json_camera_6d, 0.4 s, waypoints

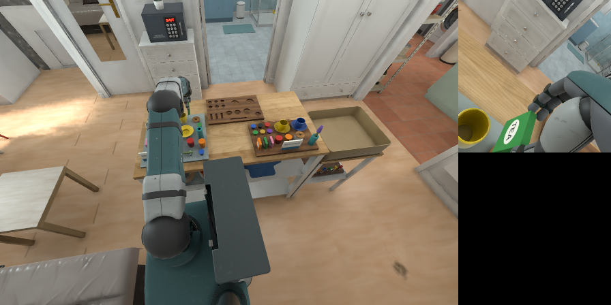R -252 -296 1040, 0 56 83, -11 -83 55, 48, tips 14 15 125, 21 78 126, 4 77 125. Base. Head -100 56. Camera 1641, 0 -57 -82
{"arm": {"position": [-0.252, -0.296, 1.040], "rotation": [-0.994, 0.092, -0.066, -0.113, -0.826, 0.553], "gripper": 0.048, "thumb": [0.014, 0.015, 0.125], "index": [0.021, 0.078, 0.126], "middle": [0.004, 0.077, 0.125]}, "base": [0.000, 0.000, 0.000], "head": [-1.749, 0.969]}

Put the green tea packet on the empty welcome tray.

{"arm": {"position": [-0.251, -0.296, 1.040], "rotation": [-0.993, 0.093, -0.065, -0.114, -0.826, 0.552], "gripper": 0.044, "thumb": [0.015, 0.017, 0.124], "index": [0.021, 0.076, 0.126], "middle": [0.004, 0.077, 0.125]}, "base": [0.000, 0.000, 0.000], "head": [-1.749, 0.969]}
